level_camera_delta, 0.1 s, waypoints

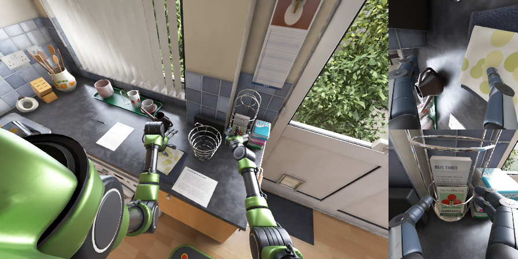R 254 722 615, 42 33 85, 91 -13 -40, 81, tips 0 -50 145, 12 48 146, -12 48 147. L -138 777 570, 28 75 60, -31 66 -68, 126, tips 0 75 145, 12 -74 147, -12 -74 147. Camera 857, 0 76 65, 100 0 0

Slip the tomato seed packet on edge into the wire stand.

R502486472501500500501t500501500i500500500m500500500 L500499500499500500500t500500500
